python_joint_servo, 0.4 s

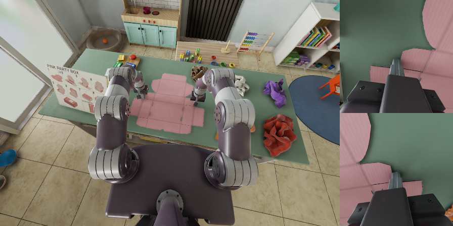R joints -4 61 27 61 1 30 10, 529 -157 12, 0 1 -100, -12 -99 -1, 0. L joints 5 71 16 55 0 35 -12, 577 233 13, 5 0 -100, -12 -99 -1, 0. Torso joints 762. Base. Head 3 62. Camera 9 4 839, 47 2 -88, 5 -100 0
right.servo_j([-0.063, 1.064, 0.476, 1.066, 0.014, 0.527, 0.167])
right.gripper.move(0.000)
left.servo_j([0.086, 1.238, 0.287, 0.953, 0.003, 0.608, -0.212])
left.gripper.move(0.000)
torso.move(0.762)
base.move(0.000, 0.000, 0.000)
head.move(0.051, 1.081)

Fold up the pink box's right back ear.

right.servo_j([-0.025, 1.113, 0.433, 1.005, 0.008, 0.584, 0.023])
left.servo_j([0.074, 1.140, 0.359, 1.080, -0.008, 0.559, -0.068])
